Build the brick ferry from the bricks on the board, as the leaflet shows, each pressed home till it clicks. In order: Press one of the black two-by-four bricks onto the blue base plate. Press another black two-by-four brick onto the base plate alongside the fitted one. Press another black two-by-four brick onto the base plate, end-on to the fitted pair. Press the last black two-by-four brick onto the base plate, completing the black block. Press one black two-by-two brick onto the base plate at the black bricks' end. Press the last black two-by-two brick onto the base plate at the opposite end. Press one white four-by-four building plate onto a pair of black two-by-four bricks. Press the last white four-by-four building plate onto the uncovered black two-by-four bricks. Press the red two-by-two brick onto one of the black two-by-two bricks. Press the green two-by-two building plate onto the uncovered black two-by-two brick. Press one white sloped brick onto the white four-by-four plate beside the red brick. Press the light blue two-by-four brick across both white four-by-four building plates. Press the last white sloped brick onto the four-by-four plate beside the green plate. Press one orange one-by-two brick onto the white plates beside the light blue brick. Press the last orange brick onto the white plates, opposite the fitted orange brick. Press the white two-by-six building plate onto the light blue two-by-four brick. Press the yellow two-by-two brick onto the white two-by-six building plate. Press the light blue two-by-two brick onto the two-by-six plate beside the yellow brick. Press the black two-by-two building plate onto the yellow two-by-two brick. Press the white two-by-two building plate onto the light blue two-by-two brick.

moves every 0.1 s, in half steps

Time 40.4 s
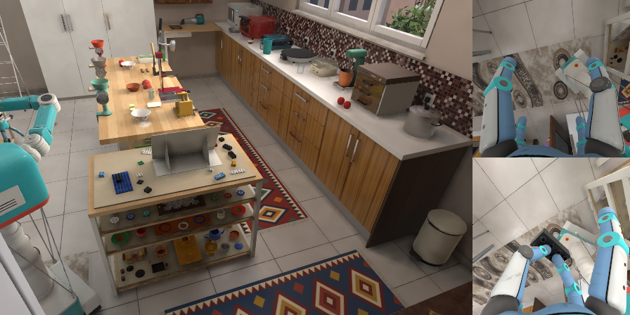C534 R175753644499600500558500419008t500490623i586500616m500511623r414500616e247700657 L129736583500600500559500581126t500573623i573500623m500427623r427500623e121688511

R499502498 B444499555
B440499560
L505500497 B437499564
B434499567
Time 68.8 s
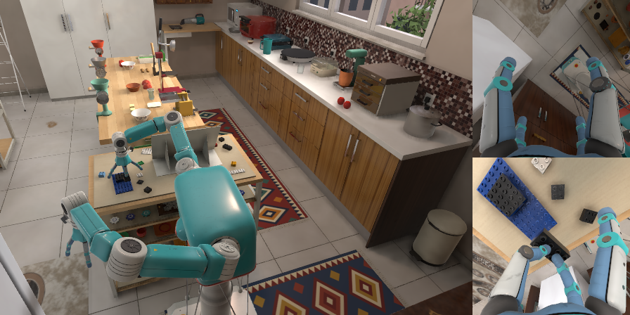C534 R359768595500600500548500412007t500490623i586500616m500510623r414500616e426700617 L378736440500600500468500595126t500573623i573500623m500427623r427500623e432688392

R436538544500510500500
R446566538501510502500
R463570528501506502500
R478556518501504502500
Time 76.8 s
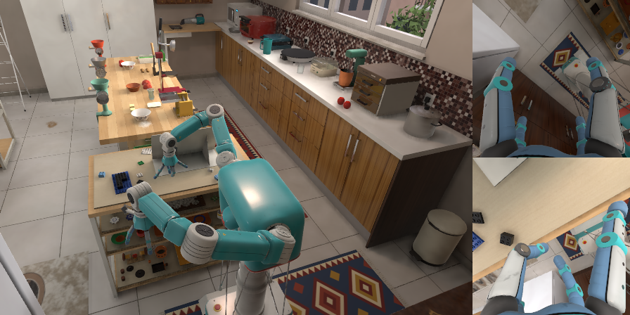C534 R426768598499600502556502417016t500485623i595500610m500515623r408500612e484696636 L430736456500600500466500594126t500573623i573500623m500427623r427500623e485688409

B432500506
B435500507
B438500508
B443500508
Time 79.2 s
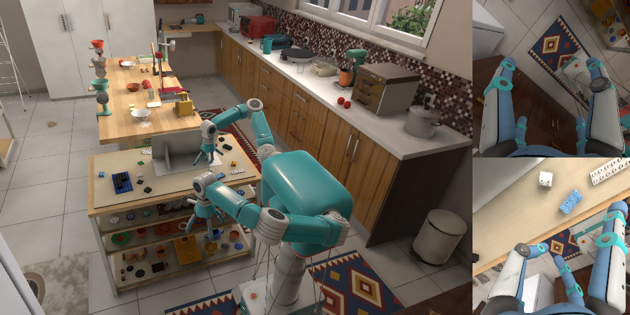C534 R472756618499600502559502419016t500485623i595500610m500515623r408500612e535694654 L480736472500600500463500593126t500573623i573500623m500427623r427500623e537688427

R514420568
R515424574500498500500
R516430576e539498503
R517434581e532502502
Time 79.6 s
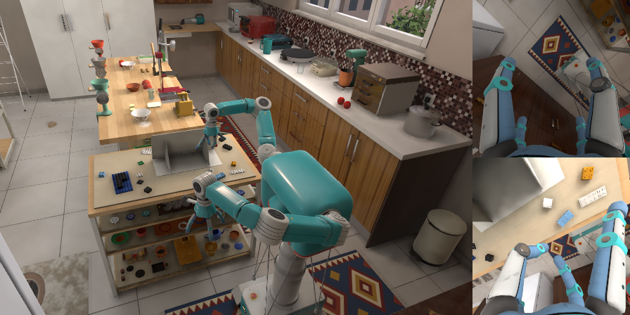C534 R476739634499600501559502419016t500485623i595500610m500515623r408500612e545692655 L480736472500600500463500593126t500573623i573500623m500427623r427500623e537688427

R517440585e526500501
R517444589
R518452591500498500500
R520462597
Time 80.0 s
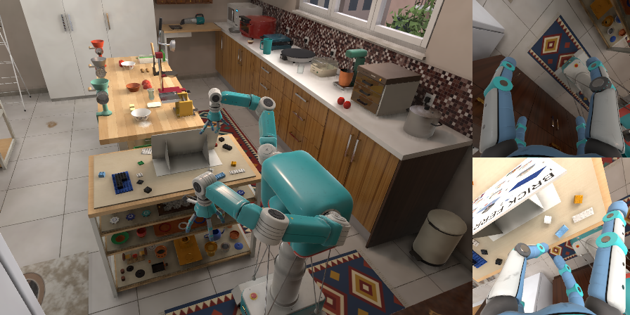C534 R479726652499600501560501420016t500485623i595500610m500515623r408500612e550691655 L480735472500600500463500593126t500573623i573500623m500427623r427500623e537688427

R522476601
R523490603
R523506603502498499500e498506504
R523518603502496499500e494510506
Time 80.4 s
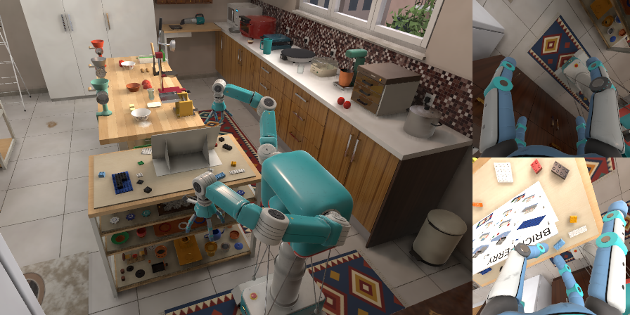C534 R484723674499600500560501420016t500485623i595500610m500515623r408500612e551691655 L480735472500600500463500593126t500573623i573500623m500427623r427500623e537688427

R523530600502494499500e493510504
R527540595500494500500e492510502
R533550589501490502500e496512505
R539556584503484501500e501516506
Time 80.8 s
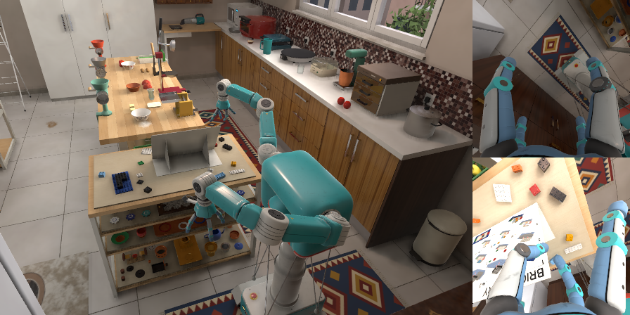C534 R490731695499600500564501424016t500485623i595500610m500515623r408500612e549694656 L480736472500600500463500593126t500573623i573500623m500427623r427500623e537688427

R547564570502476499500
R551572556500470500500
R543584542500470500500
R529596530502476499500
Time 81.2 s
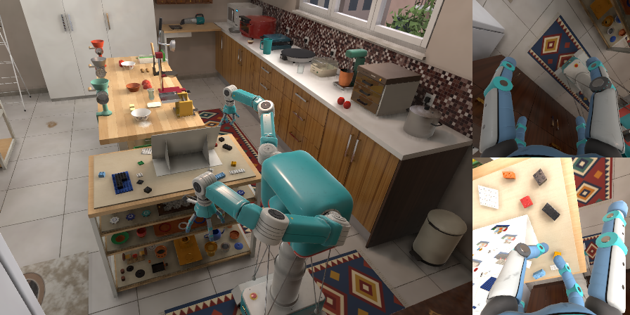C534 R500747708499600500578500438016t500485623i595500610m500515623r408500612e552698657 L481735472500600500463500593126t500573623i573500623m500427623r427500623e537688427

R509604523502484499500e499532510
R492604518500492500500
R481604518
R478602518500502500500
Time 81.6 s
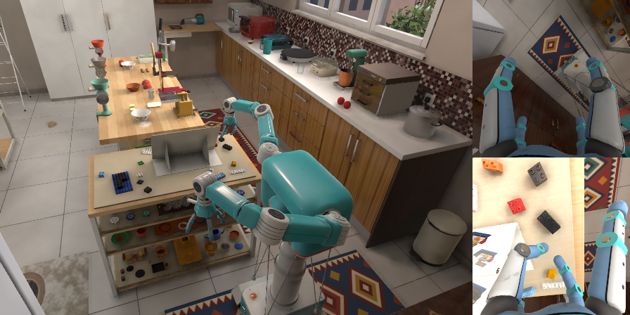C534 R500769712500600500583500444016t500485623i595500610m500515623r408500612e548705659 L480735472500600500463500593126t500573623i573500623m500427623r427500623e537688427

R479584515
R485564514e468540500
R492540509503502501500e494550506
R497528506e508560507
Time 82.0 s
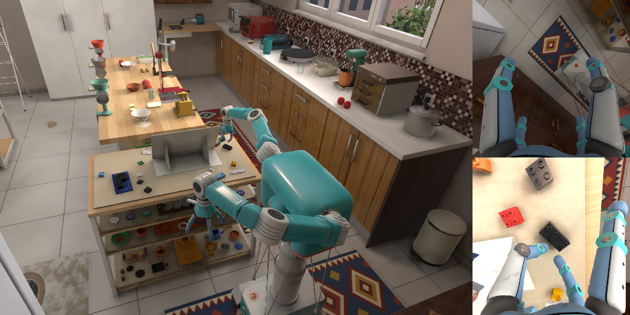C534 R496783715500600500582500443016t500485623i595500610m500515623r408500612e541714660 L480736472500600500463500593126t500573623i573500623m500427623r427500623e537688427

R499520503500502500500e506550503
hold
hold
R500500500
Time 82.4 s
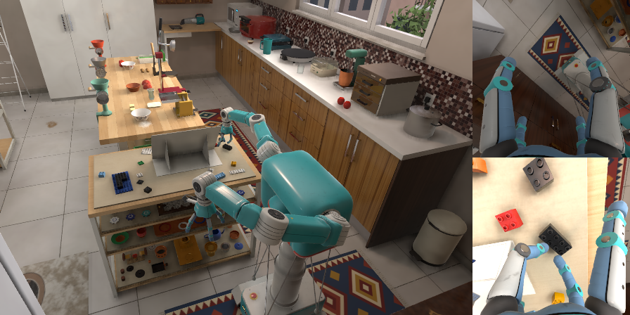C534 R496785715500600500582500442016t500485623i595500610m500515623r408500612e542720660 L480736472500600500463500593126t500573623i573500623m500427623r427500623e537688427

R500502500
R503510501
R510518501 L502502499
R511526503500502500500
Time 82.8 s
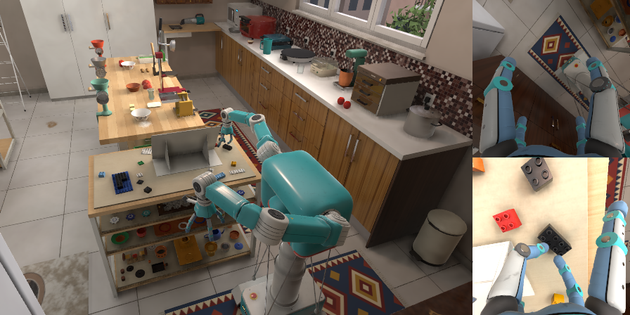C534 R496787715500600500582500442016t500485623i595500610m500515623r408500612e542721660 L480736472500600500463500593126t500573623i573500623m500427623r427500623e537688427

R512532505e502524499 Le502498499
R506528503e502526499
R503518501e502516499
R503508501e502508499
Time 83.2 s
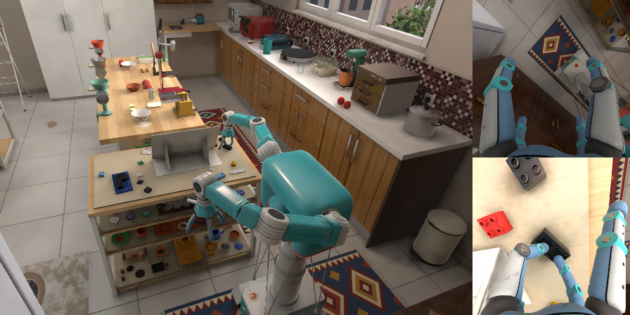C534 R498792715500600500581500442016t500485623i595500610m500515623r408500612e543726660 L480735472500600500463500593126t500573623i573500623m500427623r427500623e537688427

Re502500499
hold
Rt500503500m500498500
R500502500t500505500m500495500
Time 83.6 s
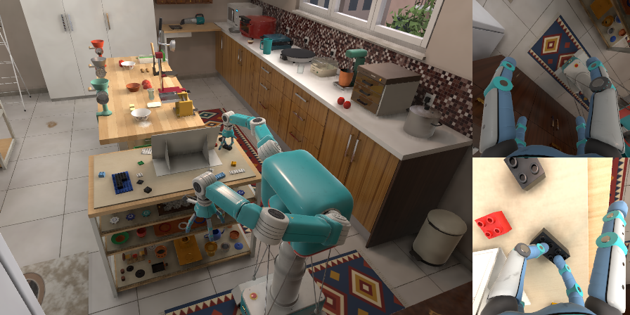C534 R498792715500600500581500442015t500486623i595500610m500514623r408500612e543726660 L480736472500600500463500593126t500573623i573500623m500427623r427500623e537688427

Rt500505500
Rt500502499m500497499
Rt500506497i499500500m500491496r498500498
Rt500507497i497500503m500490495r501500501
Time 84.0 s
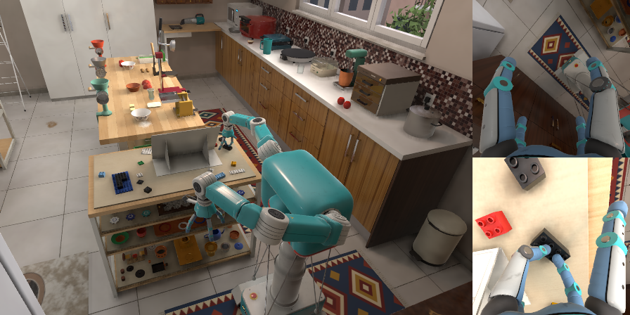C534 R498792715500600500581500442008t500490623i594500610m500511623r408500612e543726660 L480736472500600500463500593126t500573623i573500623m500427623r427500623e537688427

Rt500505498i495500504m500492497r502500502
Rm500492496r502500502
Ri497500502
Rt500504498m500494497
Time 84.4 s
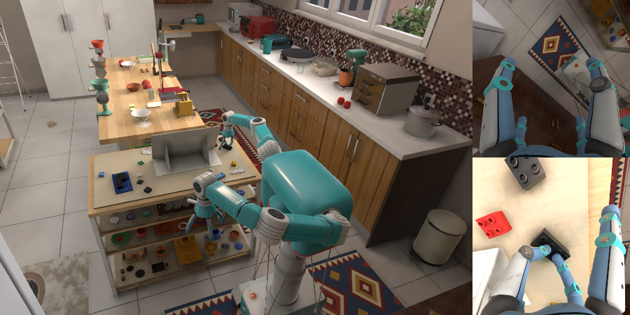C534 R498792715500600500581500442007t500490623i589500614m500511623r411500615e543726660 L480736472500600500463500593126t500573623i573500623m500427623r427500623e537688427

Ri498500501
Ri498500501r498500499
R500496500i498500501
R500486500
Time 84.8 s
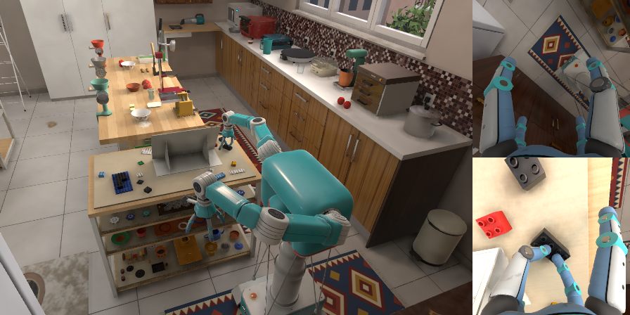C534 R498792715500600500581500442007t500490623i586500616m500511623r411500615e543726660 L480736472500600500463500593126t500573623i573500623m500427623r427500623e537688427

R501466502
R503446501500498500500
R503422498500494500500
R503404498500492500500e513460502
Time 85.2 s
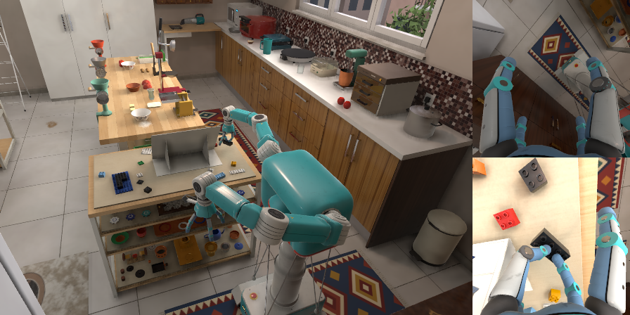C534 R498780715500600500582500443007t500490623i586500616m500511623r410500614e545719661 L480736472500600500463500593126t500573623i573500623m500427623r427500623e537688427

R503394494500492500500
R501394490500492500500
R497396483
R492398475498496501500t500505498m500493497r501500501
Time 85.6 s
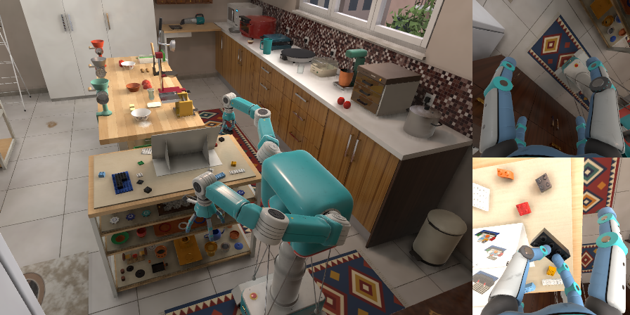C534 R498757713500600501585501447007t500490623i586500616m500511623r410500614e547710660 L481735472500600500463500593126t500573623i573500623m500427623r427500623e537688427

R487404461t500505497i499500501m500492496r502500501
R481410451499502498500t500506497i497500502m500491495
R476416442499504498500i496500503r502500501e499456487
R472424433500506500500i496500502r505500503e503448485
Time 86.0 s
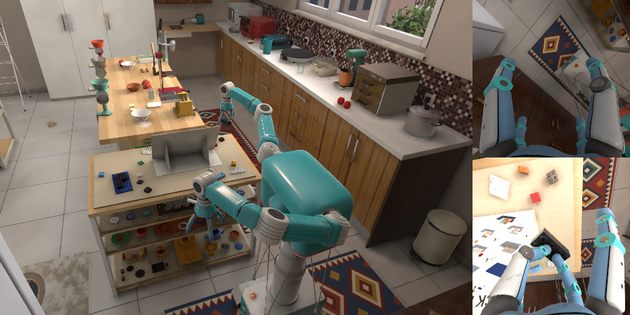C534 R494736703500600500585500447007t500490623i584500618m500511623r412500615e548702659 L480736472500600500463500593126t500573623i573500623m500427623r427500623e537688427

R469430423500508500500r506500504e502448483
R469436419498508501500i498500501m500492496e501450481
R470446413498508501500m500491496r504500502e501458481
R475454408498508501500i499500501e503468485
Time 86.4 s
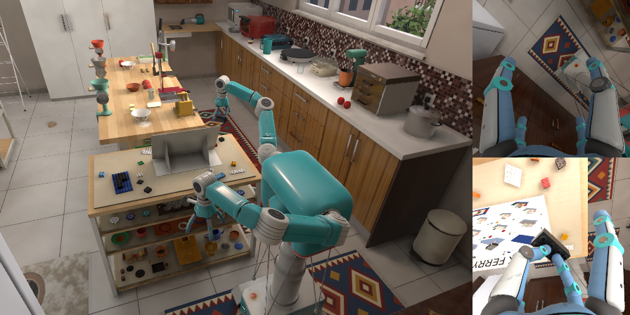C534 R487722686500600501581501442007t500490623i581500619m500511623r418500619e548691655 L480736472500600500463500593126t500573623i573500623m500427623r427500623e537688427

R480472403498508501500e511472487
R486496400498508501500m500492496
R486526400500508500500i500500499
R481546407500508500500m500491495
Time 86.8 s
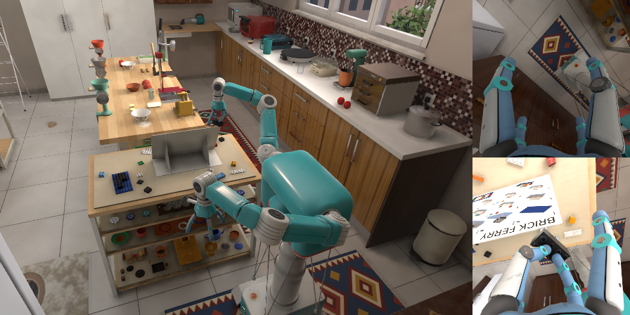C534 R482720664499600501578501437007t500490623i580500620m500511624r420500619e551687653 L481735472500600500463500593126t500573623i573500623m500427623r427500623e537688427

R475558413498510501500i501500499
R471564418498512501500
R469566419497512499500t500505498m500493497r499500500
R467568420497512499500t500504498i502500499m500494497r497500499
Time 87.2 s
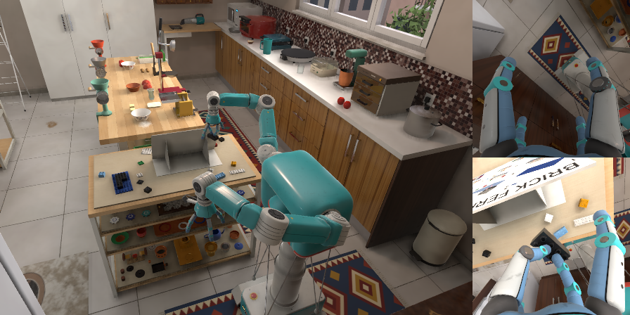C534 R476733646500600501573501431007t500490623i581500619m500511624r419500619e548687653 L480736472500600500463500593126t500573623i573500623m500427623r427500623e537688427

R465568421498512501500i503500498r496500498
R466568422500512500500i504500498r497500498
R466570422500514500500r498500498
R465570423498514501500
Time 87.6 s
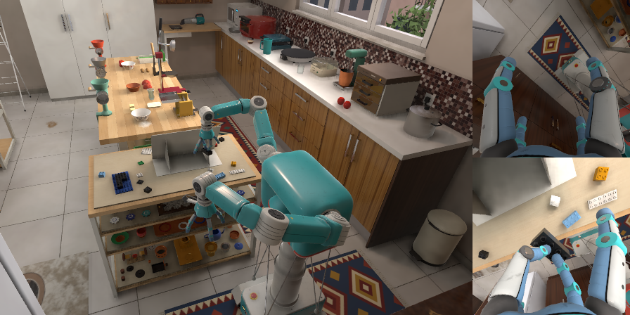C534 R468748629500600501566500425007t500490623i585500617m500511624r416500617e536690653 L480736472500600500463500593126t500573623i573500623m500427623r427500623e537688427

R464570426498514501500
R464568426500512500500
R469560435500510500500
R477550449500510500500
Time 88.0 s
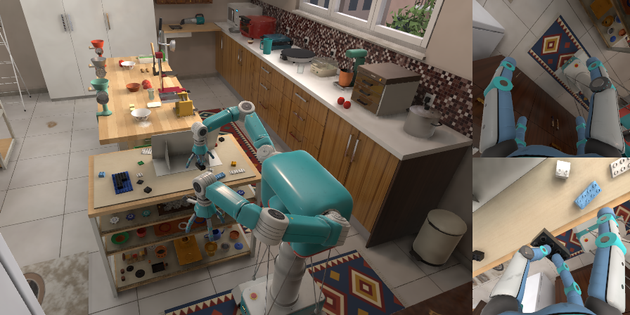C534 R460762613500600500559500419007t500490623i585500617m500511624r415500616e521699651 L480736472500600500463500593126t500573623i573500623m500427623r427500623e537688427

R485536467
R493524481499504503500
R498512492
hold
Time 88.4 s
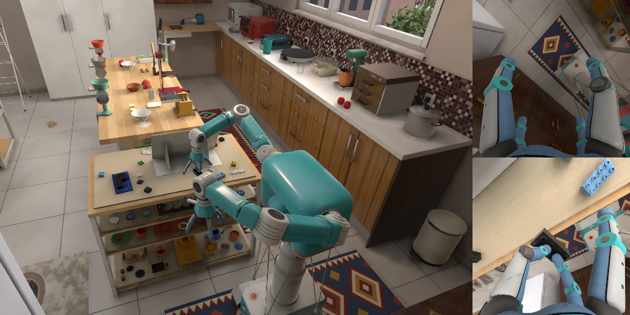C534 R458768608499600500556501417007t500490623i585500617m500511624r415500616e515702650 L480736472500600500463500593126t500573623i573500623m500427623r427500623e537688427

hold
hold
hold
hold
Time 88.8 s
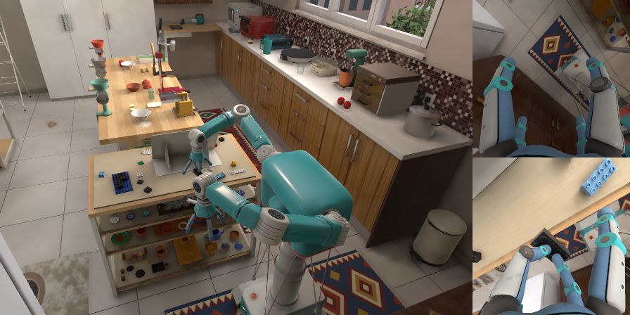C534 R458767608499600500556501417007t500490623i585500617m500511624r415500616e515702650 L480736472500600500463500593126t500573623i573500623m500427623r427500623e537688427

R503502501
hold
hold
R502500503
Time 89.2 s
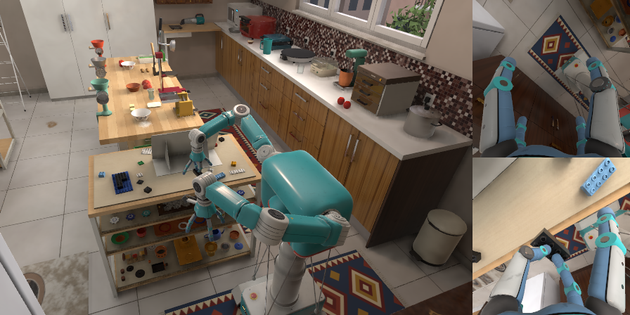C534 R458768608499600500556501417007t500490623i585500617m500511624r415500616e516702650 L480736472500600500463500593126t500573623i573500623m500427623r427500623e537688427

B504500501
R503502501 B513500500
B524500498
B534500494
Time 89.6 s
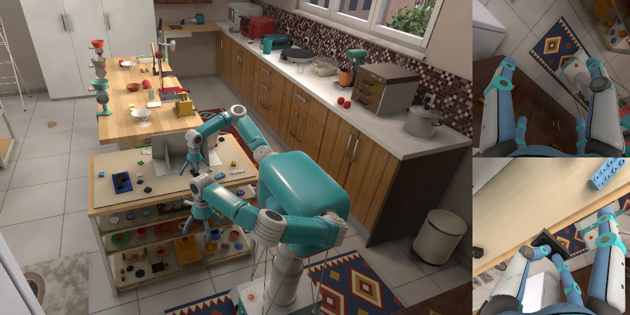C534 R452767604499600500557501418007t500490623i585500617m500511624r415500616e509702647 L476735468500600500462500592126t500573623i573500623m500427623r427500623e533688424

L498502501 B543499490
B551499489
B558499489
B563498489
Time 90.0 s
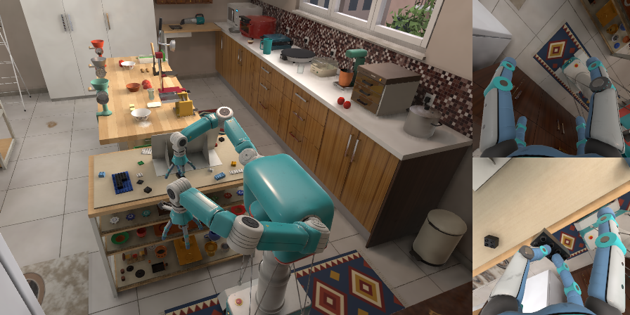C534 R432768597499600500557501418007t500490623i585500617m500511624r415500616e489702639 L456735460500600500462500593126t500573623i573500623m500427623r427500623e512688416

B566497488
B567497490
B566497495
B563496497
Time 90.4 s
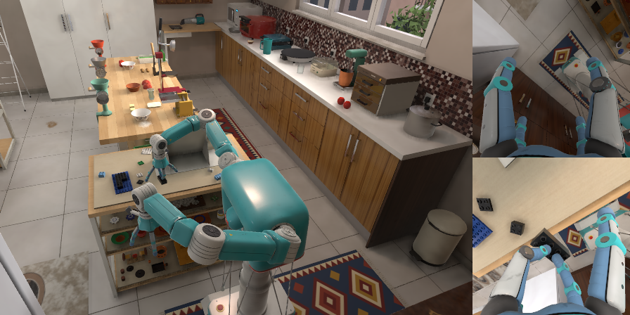C534 R408768589499600500555501416007t500490623i585500617m500511624r415500616e467702630 L428736452500600500465500594126t500573623i573500623m500427623r427500623e483688406

B557496499
B550496504
B542496508
B532496508
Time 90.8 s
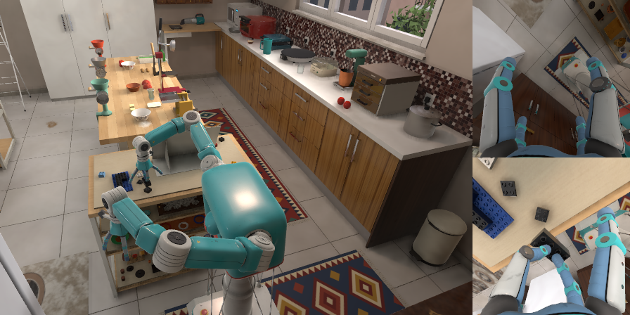C534 R389768584499600500553501415007t500490623i585500617m500511624r415500616e449702624 L406736447500600500467500594126t500573623i573500623m500427623r427500623e461688400

B521496509
B510496511
L505500501
R503500501
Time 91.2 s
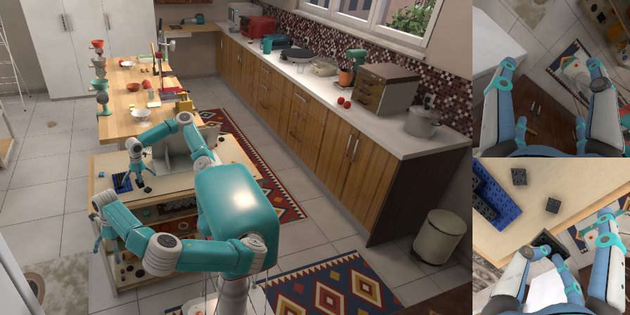C534 R383768580499600500554501416007t500490623i585500617m500511624r415500616e442702621 L402735443500600500466500594126t500573623i573500623m500427623r427500623e457688397

hold
hold
hold
R494502506500502500500 B500500500
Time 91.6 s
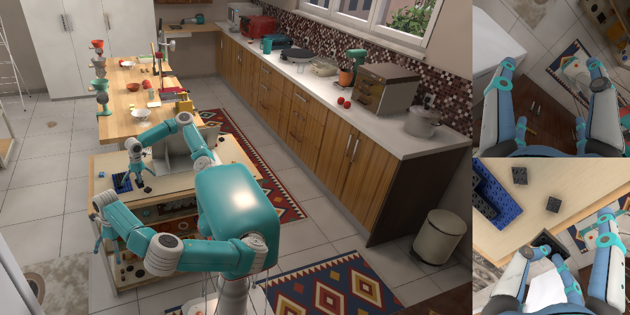C534 R383767580499600500554501416007t500490623i585500617m500511624r415500616e441702621 L402736443500600500465500594126t500573623i573500623m500427623r427500623e457688397

R486502515500504500500
R470502529500504500500
R455502542500506500500
R443502554500508500500
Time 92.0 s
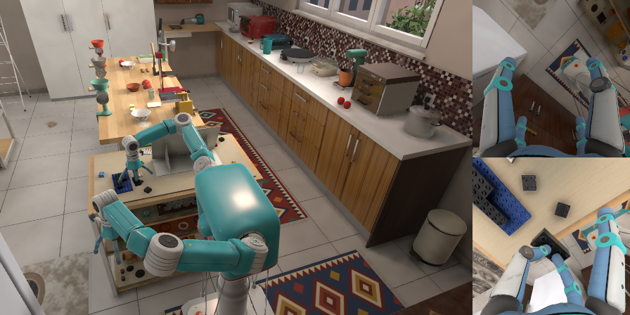C534 R376768586499600500551501414007t500490623i585500617m500511624r415500616e439704621 L402736443500600500465500594126t500573623i573500623m500427623r427500623e457688397

R436502558500508500500
R433500560501506502500
R435506559501506502500
R442536555500508500500
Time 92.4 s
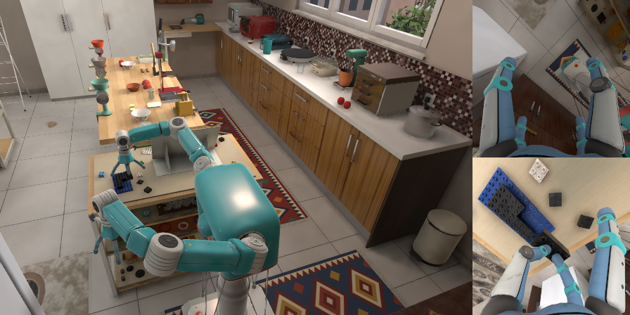C534 R362768599499600500547501411007t500490623i585500617m500511624r415500616e432710618 L402736443500600500465500594126t500573623i573500623m500427623r427500623e457688397

R449566548500508500500
R465570534501506502500
R480556521
R492530509
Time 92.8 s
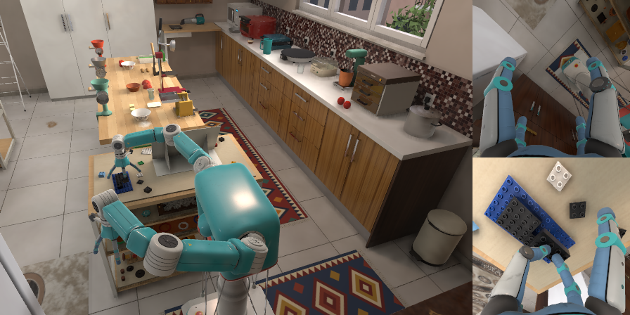C534 R354781607499600500543500410007t500490623i585500617m500511624r415500616e425718614 L402736443500600500465500594126t500573623i573500623m500427623r427500623e457688397

hold
R500502500
hold
hold
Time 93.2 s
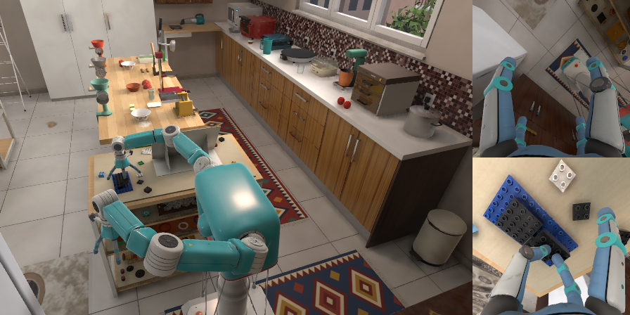C534 R353782607499600500543501410007t500490623i585500617m500511624r415500616e425718614 L402736443500600500465500594126t500573623i573500623m500427623r427500623e457688397

R503500501502502499500
hold
R500510500
R498520501502500499500
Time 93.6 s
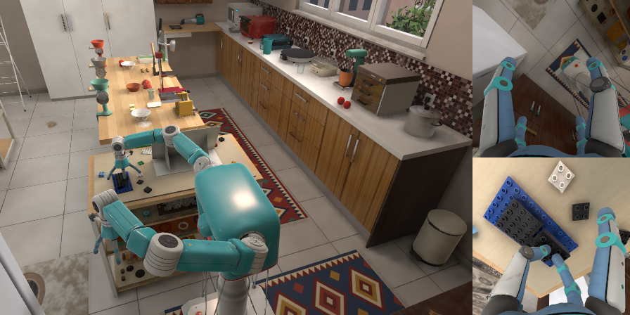C534 R353783607500600501542501409007t500490623i585500617m500511624r415500616e424719614 L402736443500600500465500594126t500573623i573500623m500427623r427500623e457688397

R499526503
R498528501
R499524503
R501516502
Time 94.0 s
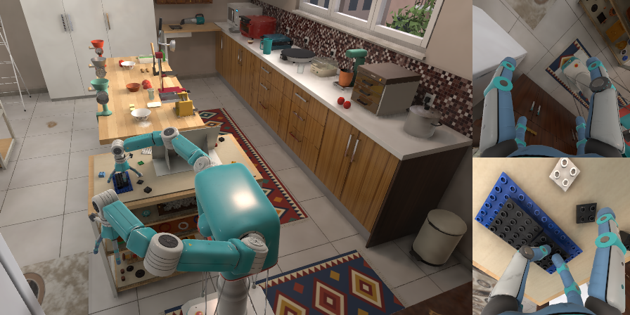C534 R352788607500600502542502409007t500490623i585500617m500511624r415500616e423721613 L402736443500600500465500594126t500573623i573500623m500427623r427500623e457688397

hold
hold
hold
R500502500
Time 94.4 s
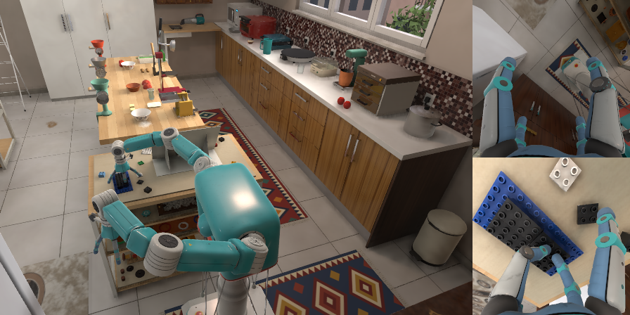C534 R352789607500600502542502409007t500490623i585500617m500511624r415500616e423722613 L402736443500600500465500594126t500573623i573500623m500427623r427500623e457688397

R500502500499500498500
hold
R500502500
R501504502
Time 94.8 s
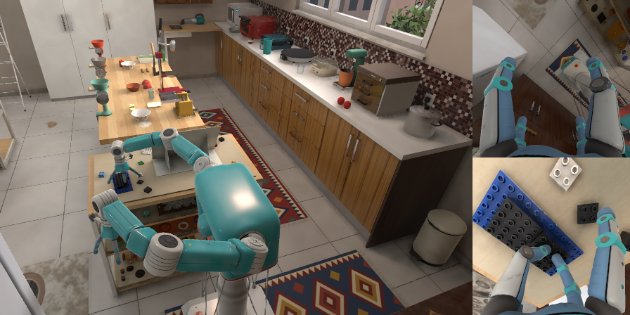C534 R352789607501600502542501409007t500490623i585500617m500511624r415500616e422722613 L402736443500600500465500594126t500573623i573500623m500427623r427500623e457688397

R503508501
R503518501
R503528501
R503532501
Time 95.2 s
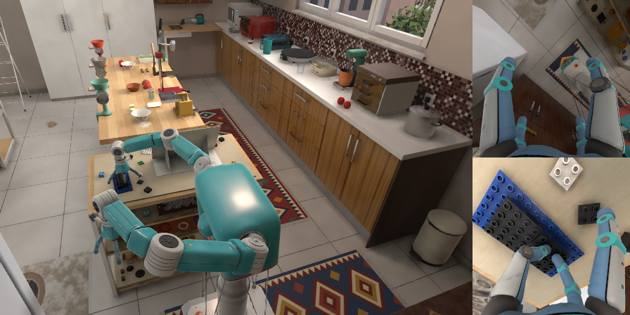C534 R352790607500600502542502409007t500490623i585500617m500511623r415500616e422723613 L402735443500600500465500594126t500573623i573500623m500427623r427500623e457688397

R503536501t500505498m500493497r499500500
R503536501t500506498m500492497r500500501
Ri498500501m500491496r502500502
Rt500507497i497500502m500490496
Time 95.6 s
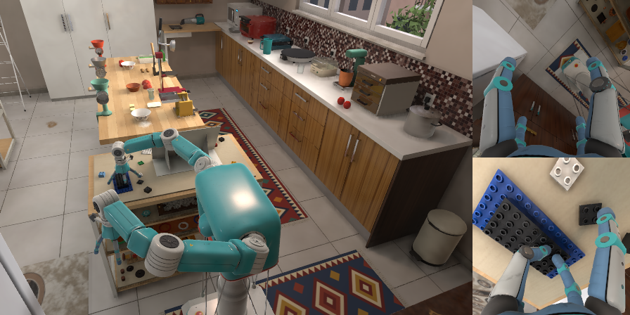C534 R352790607500600502542502409007t500490623i585500617m500511623r414500617e422723613 L402735443500600500465500594126t500573623i573500623m500427623r427500623e457688397

Ri496500502r501500501
R502530499t500506497
R502524499t500504498i502500499m500493497r497500498
R502514499t500499499i509500494m500499499r496500497
R502506499t500494500i513500491m500504500r491500492
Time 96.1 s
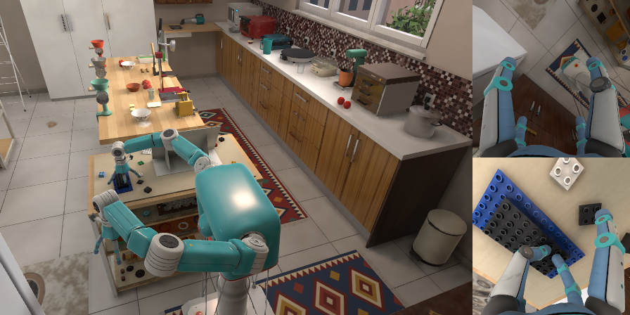C534 R352791607500600502542501409007t500490623i585500617m500511623r414500617e422723613 L402736443500600500465500594126t500573623i573500623m500427623r427500623e457688397

R503498501t500494500i512500491m500505500r491500492
R501490502t500493501i507500494m500507501r491500493
R503484501t500496501m500504501
R510478497498492501500t500499500i501500499r494500495
